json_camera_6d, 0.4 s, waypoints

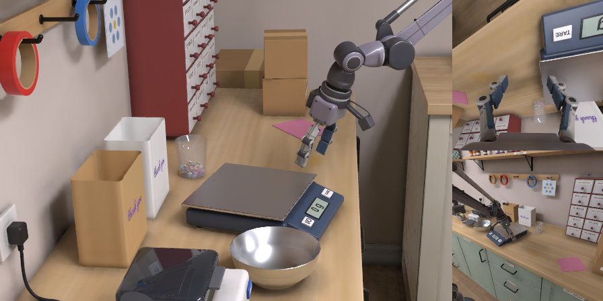R 185 8 1617, -25 82 52, -59 30 -75, 77. Camera 675, -3 -93 -36
{"arm": {"position": [0.185, 0.008, 1.617], "rotation": [0.772, 0.489, -0.407, -0.586, 0.300, -0.752], "gripper": 0.077}}

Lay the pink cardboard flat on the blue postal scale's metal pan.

{"arm": {"position": [0.192, -0.043, 1.759], "rotation": [0.682, 0.522, -0.513, -0.704, 0.277, -0.654], "gripper": 0.106}}
